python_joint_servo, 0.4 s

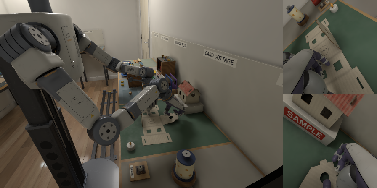R joints 29 13 -39 89 7 -78 40, 584 -83 22, -7 1 -100, 100 -3 -7, 28, tips 16 18 106, 16 79 109, 6 43 74, -10 40 66, -21 39 60. L joints 38 27 -59 94 67 -67 -41, 458 23 19, 1 6 -100, 1 100 6, 50, tips 15 -2 125, 16 -91 125, 6 -44 74, -10 -40 66, -22 -39 60. Torso joints 802. Base. Camera 336 -685 504, 11 88 -47, 99 -15 -5
right.servo_j([0.498, 0.219, -0.681, 1.552, 0.114, -1.366, 0.705])
right.gripper.move(0.028)
right.move_thumb(0.016, 0.018, 0.106)
right.move_index(0.016, 0.079, 0.109)
right.move_middle(0.006, 0.043, 0.074)
right.move_ring(-0.010, 0.040, 0.066)
right.move_little(-0.021, 0.039, 0.060)
left.servo_j([0.666, 0.467, -1.037, 1.642, 1.165, -1.170, -0.723])
left.gripper.move(0.050)
left.move_thumb(0.015, -0.002, 0.125)
left.move_index(0.016, -0.091, 0.125)
left.move_middle(0.006, -0.044, 0.074)
left.move_ring(-0.010, -0.040, 0.066)
left.move_little(-0.022, -0.039, 0.060)
torso.move(0.802)
base.move(0.000, 0.000, 0.000)

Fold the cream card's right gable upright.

right.servo_j([0.490, 0.237, -0.665, 1.712, 0.128, -1.515, 0.707])
right.gripper.move(0.024)
right.move_index(0.017, 0.070, 0.106)
right.move_ring(-0.010, 0.040, 0.065)
right.move_little(-0.021, 0.039, 0.059)
left.servo_j([0.668, 0.460, -1.056, 1.621, 1.137, -1.182, -0.714])
left.gripper.move(0.047)
left.move_index(0.016, -0.085, 0.126)
left.move_little(-0.021, -0.039, 0.060)
